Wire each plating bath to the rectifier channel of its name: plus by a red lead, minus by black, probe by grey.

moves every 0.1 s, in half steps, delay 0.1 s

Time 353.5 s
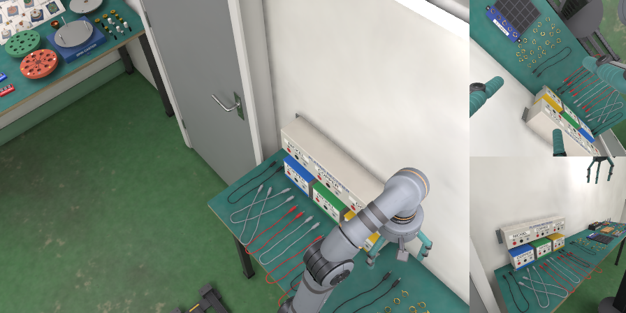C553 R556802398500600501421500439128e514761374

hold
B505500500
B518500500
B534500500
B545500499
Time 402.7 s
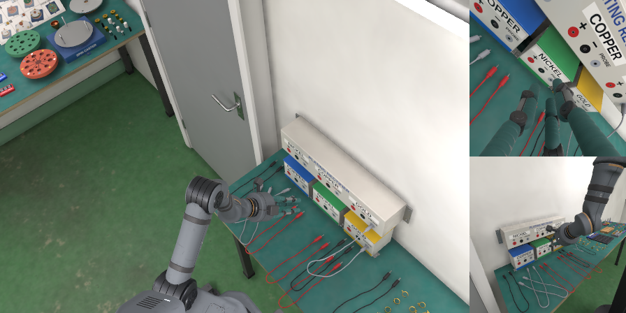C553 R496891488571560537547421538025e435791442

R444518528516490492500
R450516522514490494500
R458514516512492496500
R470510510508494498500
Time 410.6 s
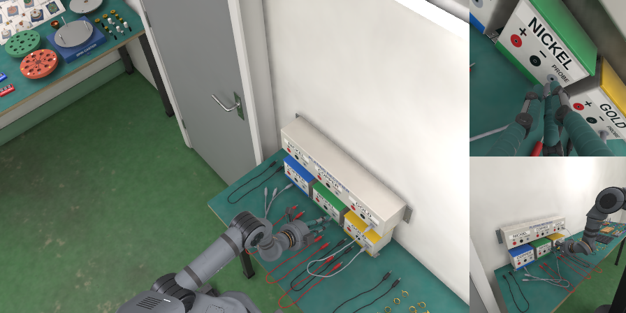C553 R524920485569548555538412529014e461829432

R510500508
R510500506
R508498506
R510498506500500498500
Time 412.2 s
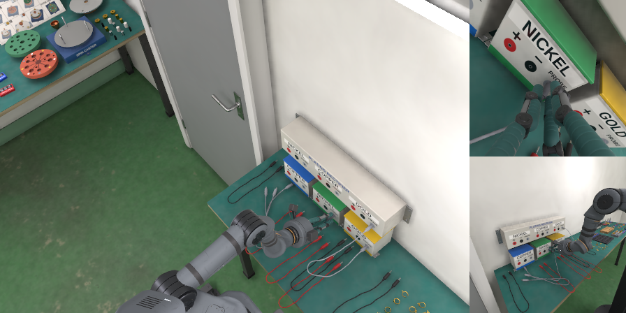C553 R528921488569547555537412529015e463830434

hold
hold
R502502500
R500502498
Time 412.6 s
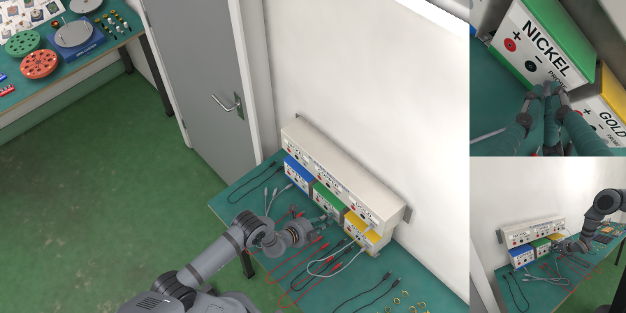C553 R528921488569547555537412529015e462830434

R498502498
hold
hold
hold
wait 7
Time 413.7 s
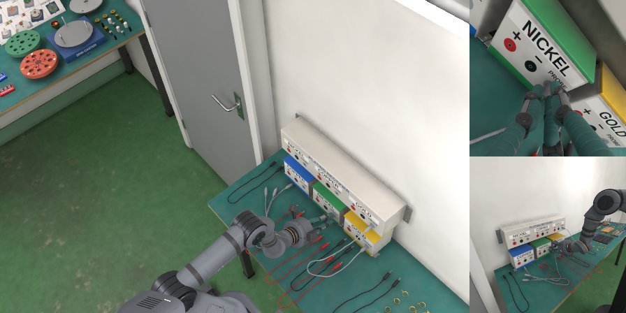C553 R528921488569547555537412529015e462830434

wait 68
R498502498500500502510
hold
hold
hold
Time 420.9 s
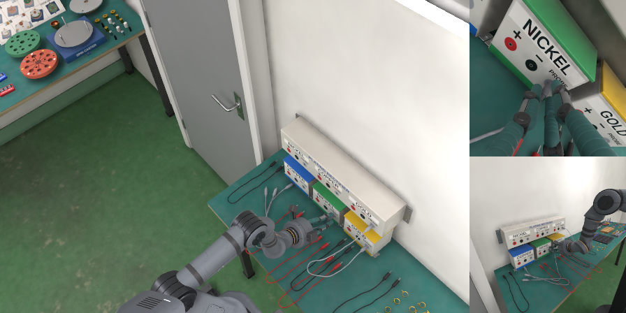C553 R527921487569547555538412529025e462830433

R500496502
R492486500
R478474496498500500500
R454468504
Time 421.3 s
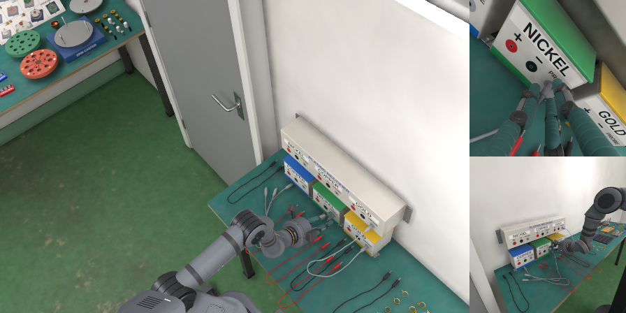C553 R525918487569548555538412529025e461827433

R432472521500498500500
R416484539500488500500
R412498551500476500500
R416506553500468500500
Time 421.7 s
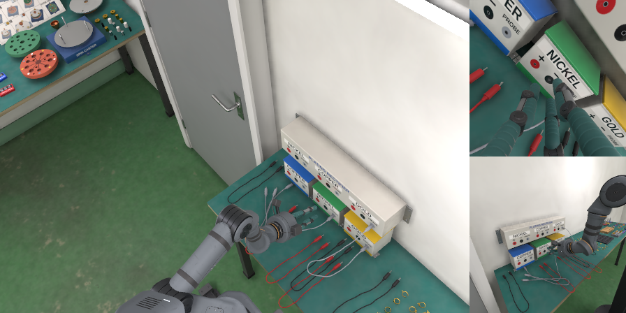C553 R508914494563548561535412533025e451822435

R422510549500464500500
R426512545500462500500
R428512545502462502500
R424514553502464502500
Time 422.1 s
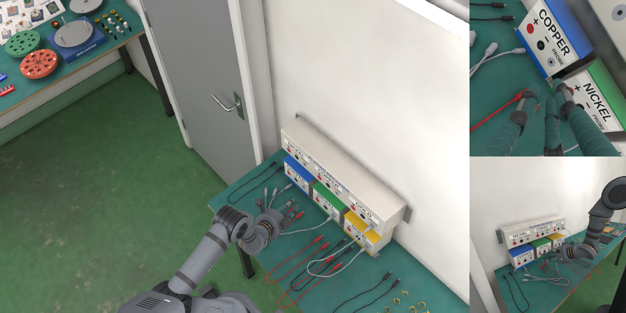C553 R493916503547548574526412540025e449823436

R421518559500468500500
R427524559500476500500
R442530555500488500500
R466530542
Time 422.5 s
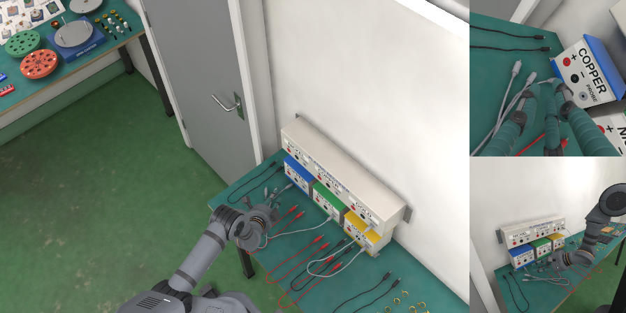C553 R476922517531548582517412544025e444830441

R484526528
R498516512
R500506504
R500500500
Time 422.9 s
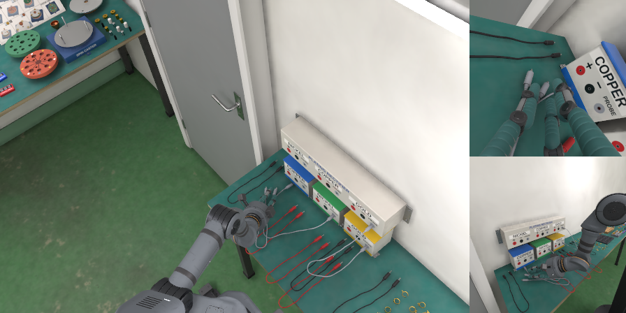C553 R474926521531548582517412544025e442834444

hold
R502500500
R508506512500498500500
R518514524
R516524520
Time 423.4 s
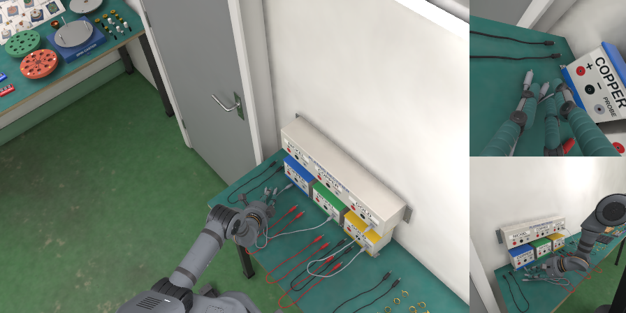C553 R475926523530548583517412544025e444836445

R508526512500500500496
R502520504
R500510500500500500477
R500506500
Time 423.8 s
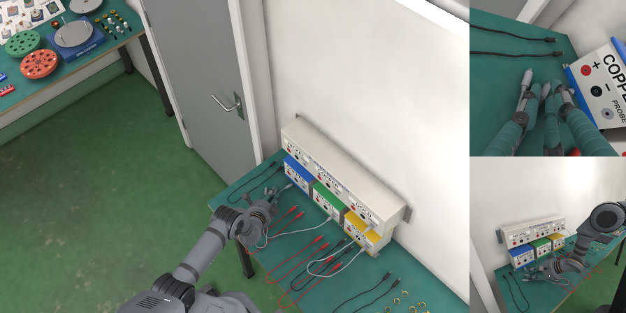C553 R477931525530547583517412544020e445840446

hold
R498504504
hold
hold
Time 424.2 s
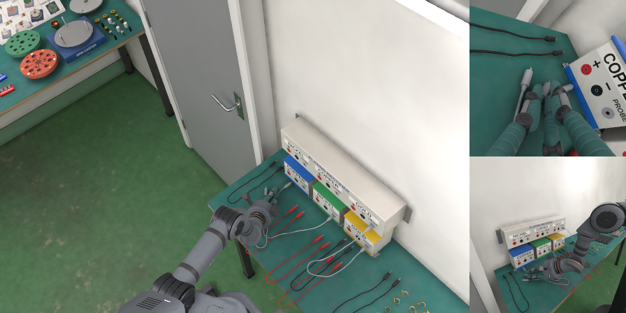C553 R477931525530547583517412544014e445841446

hold
hold
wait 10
R498488496
R500472490
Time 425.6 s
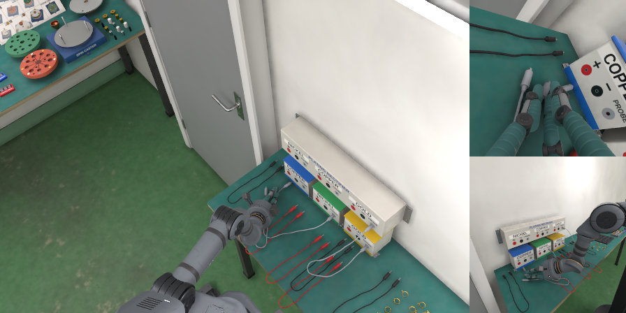C553 R477931525530548583517412544014e444840446

R510462486500510500500
R516464482500518500500
R520472484500526500500
R522482486500530500500
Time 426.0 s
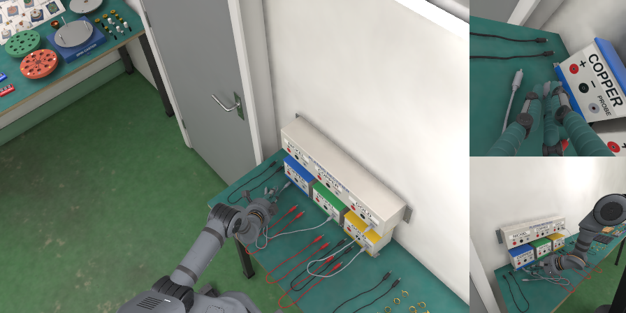C553 R479923522537548579521412543014e441832445

R522488486500532498500
R524488486500534498500
R524490488500534500500
R528492490500534500500
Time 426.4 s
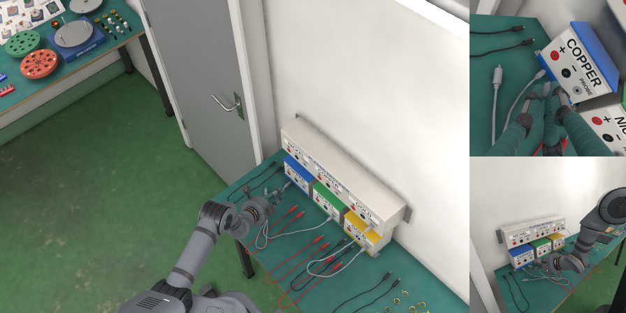C553 R484920519555548568531412537014e434831447

R530496492498532498500
R532498494498528498500
R536500496500522500500
R540502500500514500500
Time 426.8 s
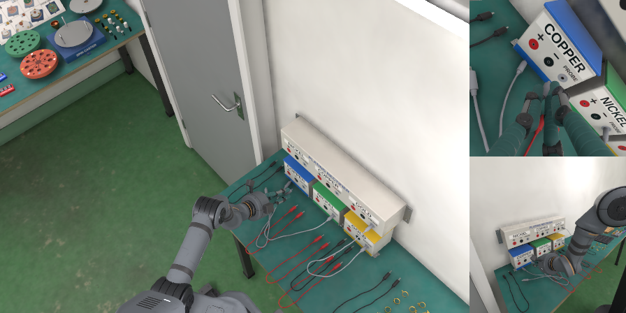C553 R491920517569548554538412530014e432832452

R534504506500506500500
R524504508
R512502506
hold
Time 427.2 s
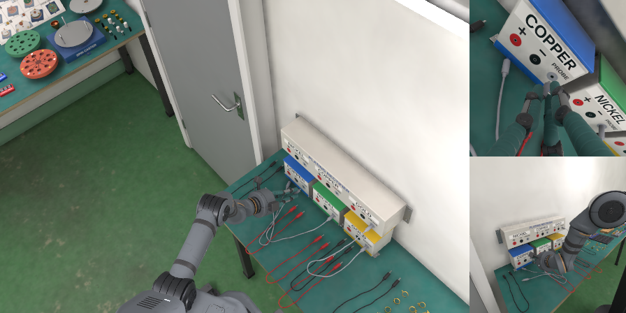C553 R498920518572548551539412528014e435833454

hold
hold
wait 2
R504500502
R508500506500502500500
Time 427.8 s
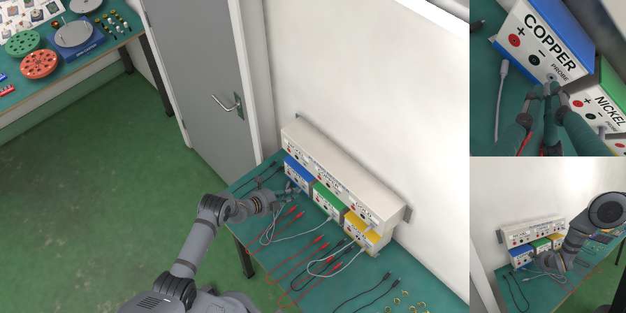C553 R498920518572548551539412528014e435833454

R510500508
R510500508
R510498506
R508498506502500500500
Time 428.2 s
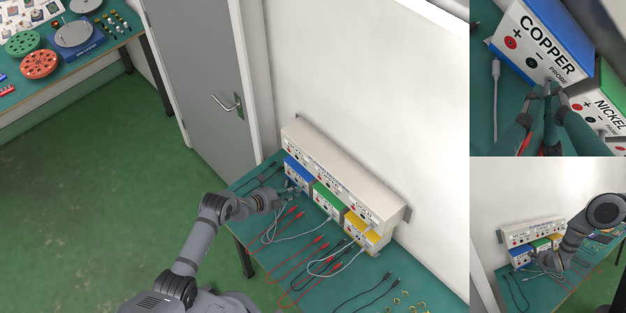C553 R500921520572548550540412528014e436834455

R510496506
R514496508502500498500
R516494510502500496500
R518494510
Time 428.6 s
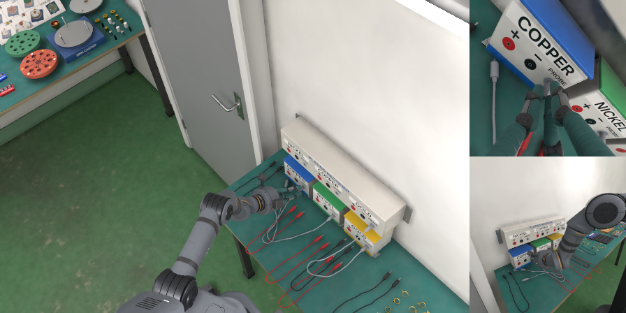C553 R501921520572548550540412527014e437834455

R522492512504500496500
R526492514
R528492516
R528492514504502494500
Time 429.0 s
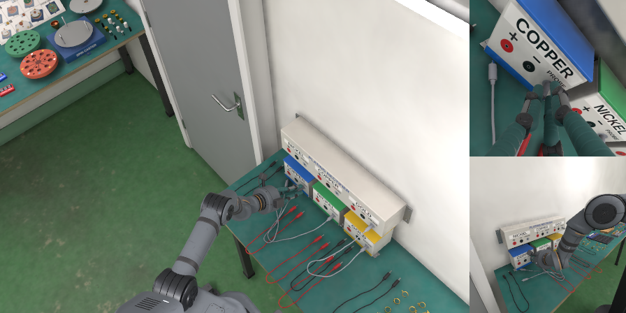C553 R502920521572548551539412527014e438834456

R534492516506502494500
R504504502500500502500
hold
R504504502
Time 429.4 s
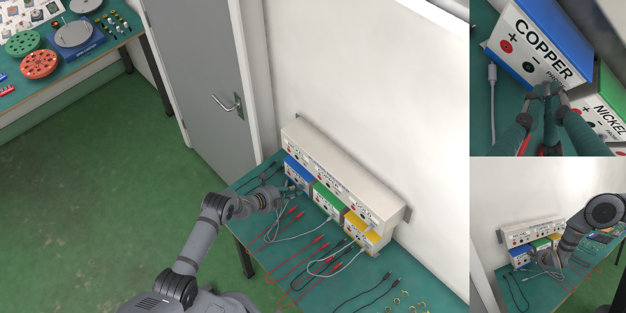C553 R502920521571548551540412527014e438834456

hold
hold
hold
R502502500
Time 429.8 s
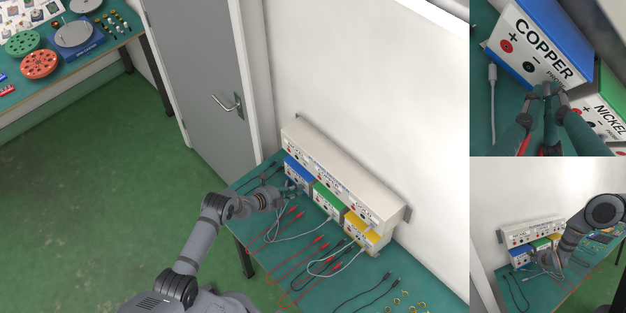C553 R502920521572548551540412527014e438834456

R500502498
R498502498
hold
hold
hold
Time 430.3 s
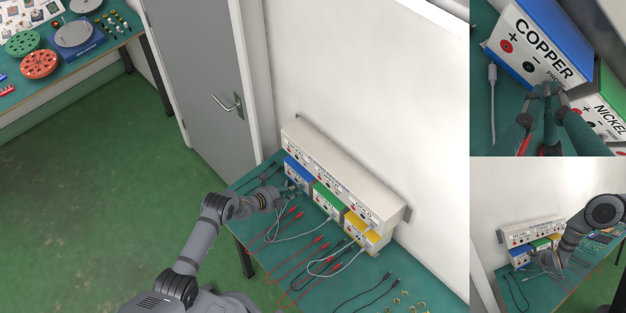C553 R502920521572548551539412527014e437834455

hold
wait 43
R498502498498500500511
hold
hold
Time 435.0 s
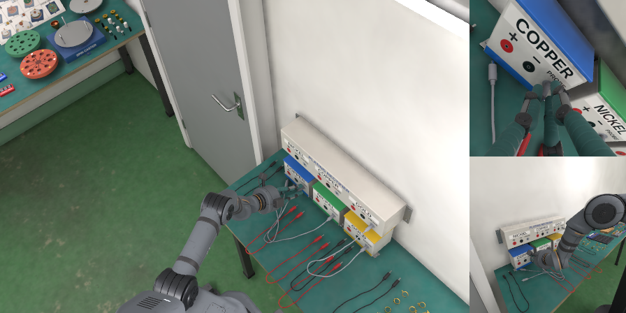C553 R501920521572548550539412527018e437834455

hold
R500498500
R492486496
R482472492
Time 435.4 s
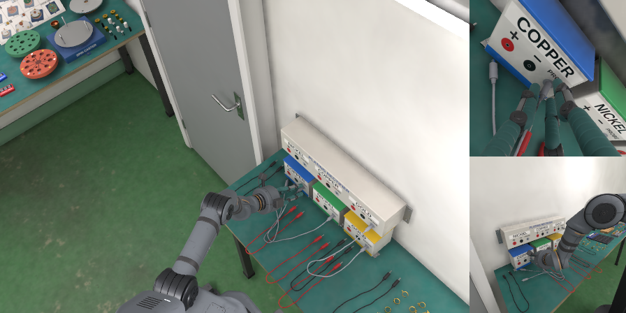C553 R501920521572548550540412528025e437833455

R472468492500496500500
R470472494500492500500
R474482502500486498500
R480492506500480498500
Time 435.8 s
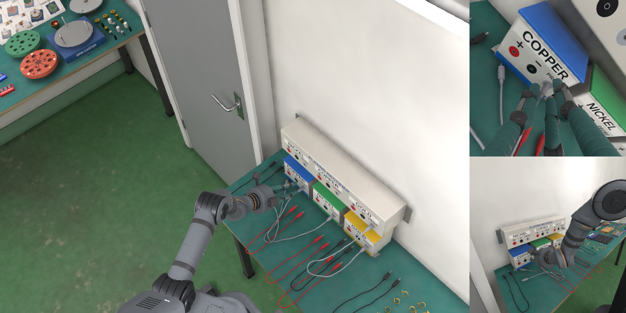C553 R494914520568548555537412530025e434827452

R486498506500476500500
R488500506500476502500
R488504504500476500500
R490504506500476500500
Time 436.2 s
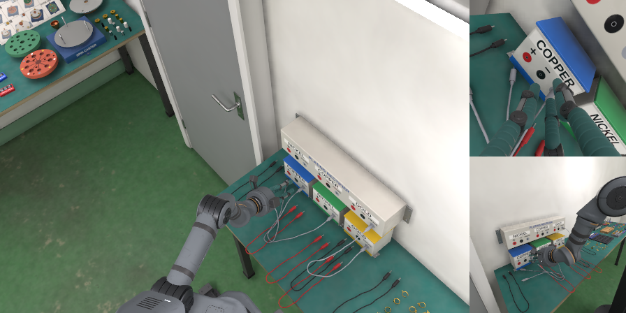C553 R492913521559548565532412535025e437826448

R490506506500476500500
R492506506500476500500
R492506504500476502500
R492506504502476502500
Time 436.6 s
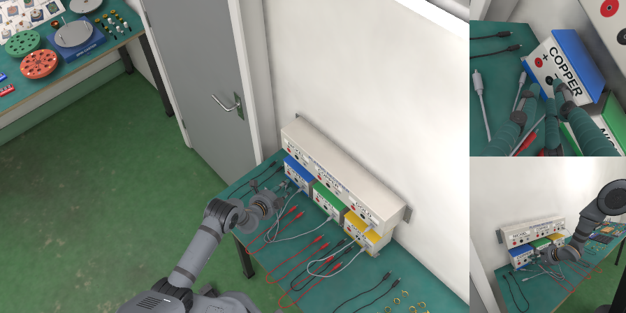C553 R490915522545548576524412541025e444826444

R492508506502474500500
R492508508500474500500
R494510508500476500500
R494516510500476500500
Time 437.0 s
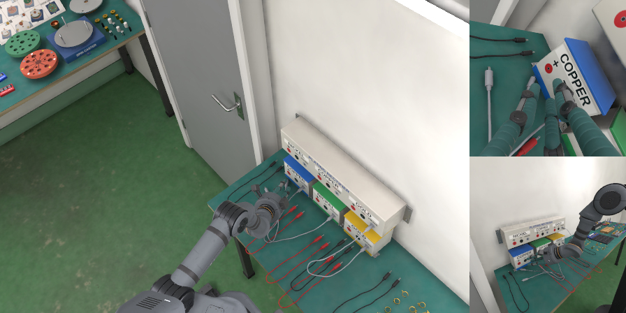C553 R488917524530547583516412545025e451828442

R492528516500478500500
R494538524500484500500
R498538524
R502530520
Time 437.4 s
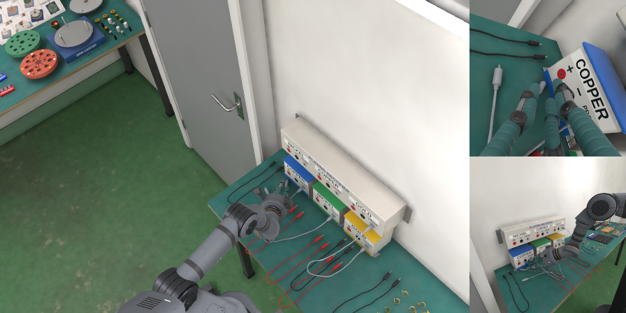C553 R487923528520548586511412546025e456833444

R502516510
hold
R500500500
hold
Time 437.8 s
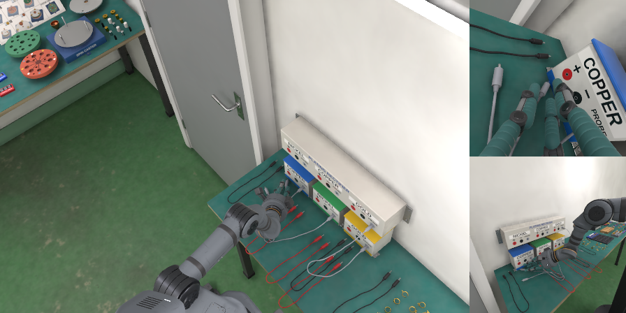C553 R487926529520547586511412546025e456838446

R500502502
R508506514
R514512526
R512520522
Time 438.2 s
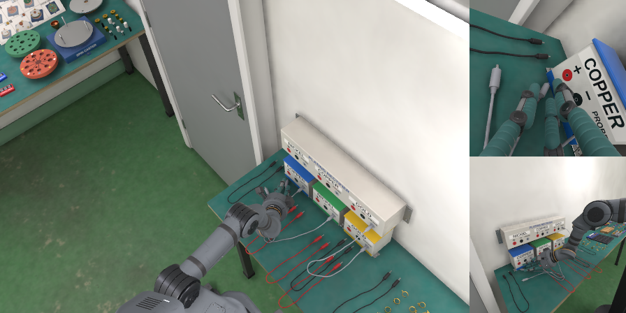C553 R489927533520547586511412546025e457840447

R506526512500498500496
R502518504
R500508500500500500475
R500504502
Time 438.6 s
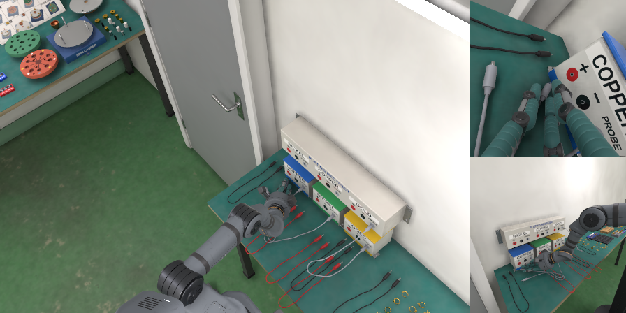C553 R490931534520547586511412546017e458844449

R500502504
hold
hold
hold
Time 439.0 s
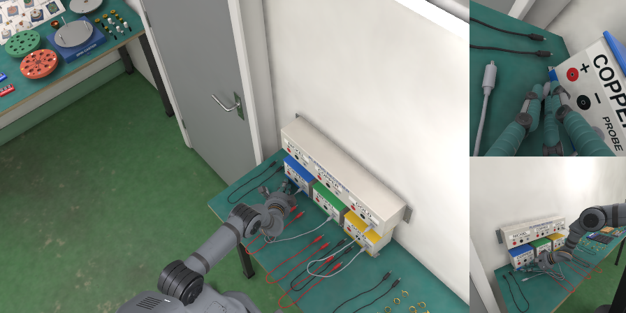C553 R490931534520547586511412546015e458844449

hold
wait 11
R498486494
R496468486500502502500
R490452474500506500500
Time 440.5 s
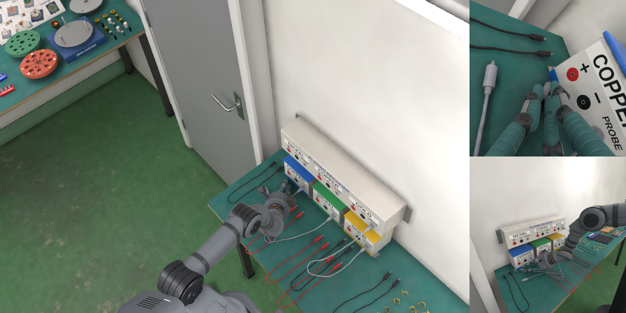C553 R489930534520547586511412546014e458843448

R484444464500512500500
R484440462500522500500
R488442462500530500500
R498446470500534500500
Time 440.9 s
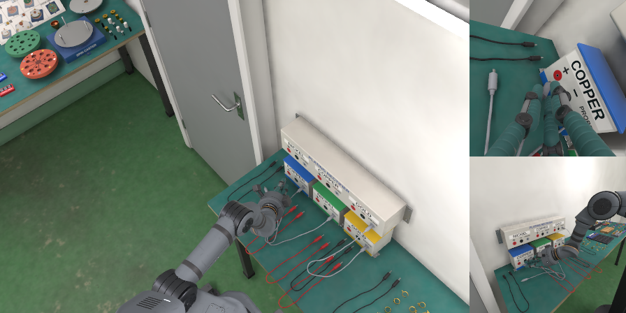C553 R487918527527548584516412545015e451830444

R506446478500534498500
R512446484498534498500
R514446486498536500500
R514442490500536500500
